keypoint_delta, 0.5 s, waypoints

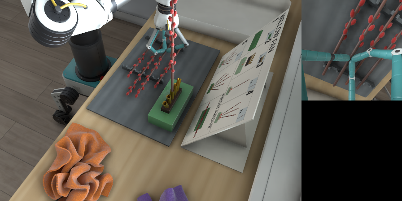R 36 772 766, -1 100 -2, -88 0 47, 2, tips 0 -11 166, 5 3 167, -4 3 167. Camera 788, -2 81 58, 100 2 0

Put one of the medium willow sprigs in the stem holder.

R504479508487500486495500482t500505497i493496495m508495495
